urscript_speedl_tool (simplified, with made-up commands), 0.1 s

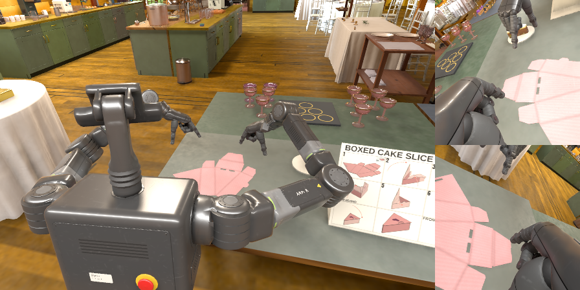R 125 597 905, -5 100 5, -76 -7 64, 72, tips 15 -12 123, 15 106 124, 6 43 74, -10 40 66, -21 39 60. L -153 579 959, 15 98 -15, -96 10 -26, 72, tips 15 12 123, 16 -105 124, 6 -43 75, -10 -40 66, -22 -39 60. Base. Camera 1508, -2 54 84, 100 3 0

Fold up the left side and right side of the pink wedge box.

right: speedl(in_tool([0.000, 0.000, 0.000, 0.00, 0.00, 0.00]), a=5)
right: rq_move(64)
right: set_thumb([0.000, 0.000, 0.000])
right: set_index([0.000, 0.000, 0.000])
right: set_middle([0.000, 0.000, 0.000])
right: set_ring([0.000, 0.000, 0.000])
right: set_little([0.000, 0.000, 0.000])
left: speedl(in_tool([0.012, -0.162, 0.060, -0.14, -0.29, 0.43]), a=5)
left: rq_move(65)
left: set_thumb([0.000, 0.000, 0.000])
left: set_index([0.000, 0.000, 0.000])
left: set_middle([0.000, 0.000, 0.000])
left: set_ring([0.000, 0.000, 0.000])
left: set_little([0.000, 0.000, 0.000])
set_base([0.000, 0.000, 0.00])
